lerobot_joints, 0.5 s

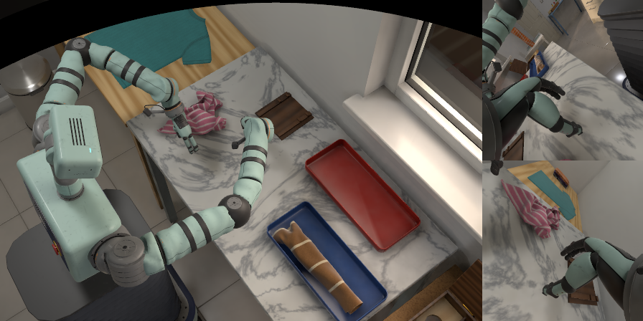R joints 89 27 -74 57 120 -58 -15, 619 31 95, 1 2 -100, 34 94 3, 64, tips 13 1 104, 17 78 105, 3 78 105. L joints 82 71 -81 114 125 -49 -27, 437 129 94, 0 -3 -100, -4 100 -3, 64, tips 12 -1 105, 18 -77 106, 4 -78 105. Torso joints 223. Base. Camera 70 -848 1694, 26 44 -86, 83 -56 -4
{"right_j1.pos": 89.4, "right_j2.pos": 27.4, "right_j3.pos": -73.9, "right_j4.pos": 56.7, "right_j5.pos": 120.2, "right_j6.pos": -58.1, "right_j7.pos": -15.0, "right_grip.pos": 79, "right_thumb_x.pos": 12.8, "right_thumb_y.pos": 1.1, "right_thumb_z.pos": 104.5, "right_index_x.pos": 17.4, "right_index_y.pos": 77.7, "right_index_z.pos": 105.0, "right_middle_x.pos": 3.4, "right_middle_y.pos": 77.6, "right_middle_z.pos": 105.2, "left_j1.pos": 82.2, "left_j2.pos": 70.8, "left_j3.pos": -81.2, "left_j4.pos": 113.8, "left_j5.pos": 125.2, "left_j6.pos": -49.0, "left_j7.pos": -27.3, "left_grip.pos": 79, "left_thumb_x.pos": 12.3, "left_thumb_y.pos": -1.2, "left_thumb_z.pos": 104.7, "left_index_x.pos": 18.2, "left_index_y.pos": -77.1, "left_index_z.pos": 105.9, "left_middle_x.pos": 3.7, "left_middle_y.pos": -77.9, "left_middle_z.pos": 105.1, "t1.pos": 223.2, "forward.pos": 0.0, "left.pos": 0.0, "turn_left.pos": 0.0}

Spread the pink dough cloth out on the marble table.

{"right_j1.pos": 89.1, "right_j2.pos": 27.9, "right_j3.pos": -73.7, "right_j4.pos": 57.1, "right_j5.pos": 120.4, "right_j6.pos": -58.1, "right_j7.pos": -15.3, "right_grip.pos": 79, "right_thumb_x.pos": 12.7, "right_thumb_y.pos": 1.0, "right_thumb_z.pos": 104.2, "right_index_x.pos": 17.4, "right_index_y.pos": 77.1, "right_index_z.pos": 105.4, "right_middle_x.pos": 3.5, "right_middle_y.pos": 77.6, "right_middle_z.pos": 105.2, "left_j1.pos": 82.7, "left_j2.pos": 70.2, "left_j3.pos": -81.4, "left_j4.pos": 113.7, "left_j5.pos": 124.7, "left_j6.pos": -49.0, "left_j7.pos": -26.4, "left_grip.pos": 79, "left_thumb_x.pos": 12.4, "left_thumb_y.pos": -1.3, "left_thumb_z.pos": 104.7, "left_index_x.pos": 18.2, "left_index_y.pos": -77.2, "left_index_z.pos": 105.9, "left_middle_x.pos": 3.7, "left_middle_y.pos": -77.6, "left_middle_z.pos": 105.5, "t1.pos": 223.2, "forward.pos": -6.0, "left.pos": 113.9, "turn_left.pos": -0.1}
